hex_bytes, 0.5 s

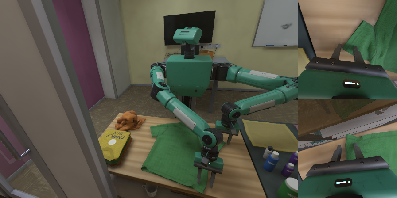R 201 630 363, -14 93 -34, -92 0 39, 39. L 388 630 596, -1 100 -1, -92 0 40, 40. Base. Camera 1458, -3 48 88, 100 7 0

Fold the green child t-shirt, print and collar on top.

809816802800800800A4180B800804800800800A3E800800800
